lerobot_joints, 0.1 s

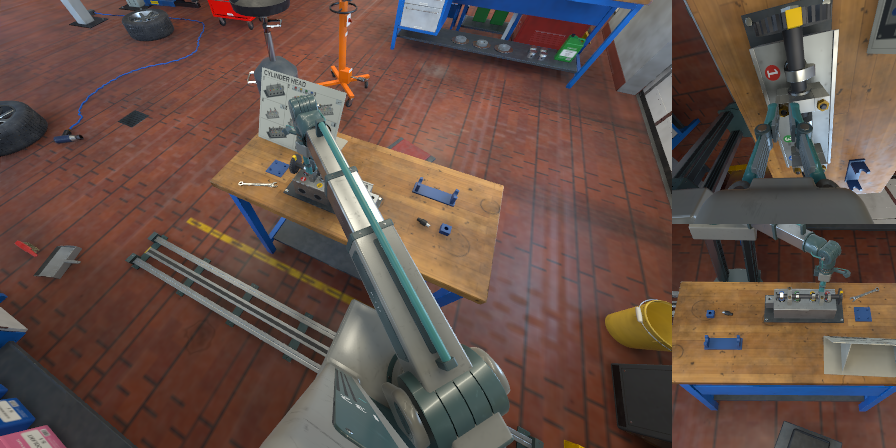R joints -51 97 133 133 0 -97 148, 506 556 159, 0 0 -100, 99 -13 0, 12. Torso joints 654. Base. Head 27 60. Camera 14 200 777, 45 23 -87, 46 -89 0
{"j1.pos": -50.6, "j2.pos": 97.3, "j3.pos": 132.8, "j4.pos": 132.8, "j5.pos": 0.1, "j6.pos": -97.4, "j7.pos": 148.2, "grip.pos": 13, "t1.pos": 654.1, "forward.pos": 0.0, "left.pos": 0.0, "turn_left.pos": 0.0, "pan.pos": 27.2, "tilt.pos": 59.9}

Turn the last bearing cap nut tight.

{"j1.pos": -50.6, "j2.pos": 97.4, "j3.pos": 132.7, "j4.pos": 132.7, "j5.pos": 0.1, "j6.pos": -97.4, "j7.pos": 153.0, "grip.pos": 7, "t1.pos": 654.1, "forward.pos": 0.0, "left.pos": 0.1, "turn_left.pos": 0.0, "pan.pos": 27.1, "tilt.pos": 59.9}
